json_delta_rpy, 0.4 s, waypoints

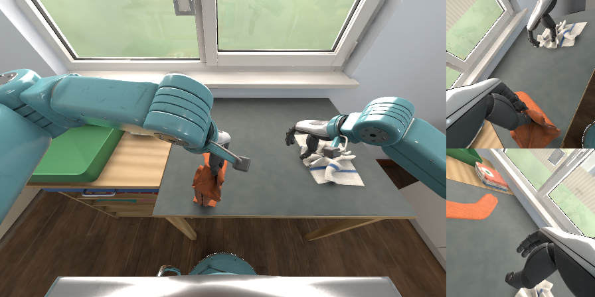R 470 -239 913, 0 0 -100, 93 38 0, 46, tips 15 16 125, 21 77 125, 4 78 125. L 367 16 965, -19 7 -98, -92 33 21, 0, tips 15 -35 125, 22 -50 125, 3 -49 125. Base. Head 0 52. Camera 169 0 1293, 62 0 -78, 0 -100 0

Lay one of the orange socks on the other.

{"right": {"position": {"x": -0.1, "y": 0.3, "z": 0.1}, "thumb": {"thumb_x": 0.0, "thumb_y": -0.8, "thumb_z": -0.2}, "index": {"index_x": 0.2, "index_y": 0.6, "index_z": 0.5}, "middle": {"middle_x": -0.1, "middle_y": 0.5, "middle_z": -0.2}}, "left": {"position": {"x": 114.6, "y": -0.4, "z": -106.4}, "rotation": {"roll": 0.0, "pitch": 0.4, "yaw": 9.4}, "thumb": {"thumb_x": 6.5, "thumb_y": -46.8, "thumb_z": -27.0}, "index": {"index_x": -4.7, "index_y": 30.1, "index_z": -17.7}, "middle": {"middle_x": 1.7, "middle_y": 14.0, "middle_z": -9.5}}, "head": {"pan": 0.1, "tilt": 0.0}}
